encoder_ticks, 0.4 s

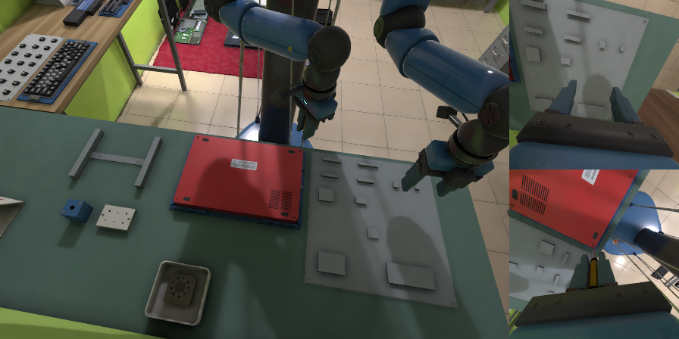R joints -48 7 98 0 -105 -79, 344 82 115, 0 0 -100, -79 -61 0, 18. L joints 17 9 98 0 -108 -17, 473 337 136, 0 1 -100, 0 100 1, 63. Torso joints 788. Base. Camera 789 14 633, -51 -7 -86, -16 99 2
1497,2129,3159,2048,854,1145,18,2241,2156,3168,2045,823,1853,63,788,0,0,2048

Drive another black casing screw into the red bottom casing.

1497,2125,3166,2048,856,562,0,2241,2156,3168,2045,823,1853,63,788,0,0,2048
